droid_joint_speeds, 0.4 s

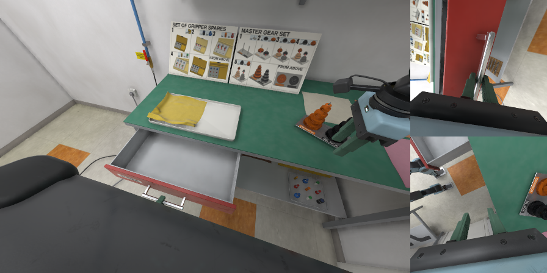R joints 118 50 -76 107 95 -104 -22, 483 -249 1018, 0 0 -100, 99 -17 0, 41. L joints 64 49 -130 131 -51 -102 26, 264 225 726, 89 0 -46, -46 0 -89, 16. Torso joints 407. Base. Head 17 52. Camera 186 23 1306, 59 18 -78, 30 -96 0

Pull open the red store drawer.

[0.00, 0.00, 0.00, 0.00, 0.00, 0.00, 0.00, 0.63, -0.06, -0.01, -0.02, 0.00, -0.06, -0.04, -0.01, 1.00, 0.000, 0.000, 0.000, 0.000, 0.00, 0.00]
